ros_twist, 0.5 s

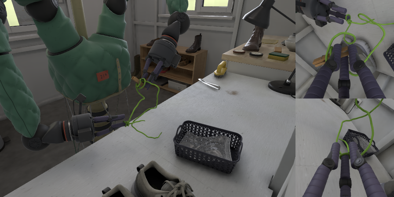R 469 -189 99, 44 90 -2, 33 -14 93, 18. L 497 -97 202, 0 -71 -71, 0 71 -71, 14. Camera 877 -496 440, -60 65 -47, 74 67 -2

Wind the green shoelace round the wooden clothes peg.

right_twist: {linear: {x: 0.000, y: 0.000, z: 0.000}, angular: {x: 0.00, y: 0.00, z: 0.00}}
right_gripper: {position: 0.018}
left_twist: {linear: {x: 0.000, y: 0.000, z: 0.000}, angular: {x: 0.00, y: 0.00, z: 0.00}}
left_gripper: {position: 0.000}
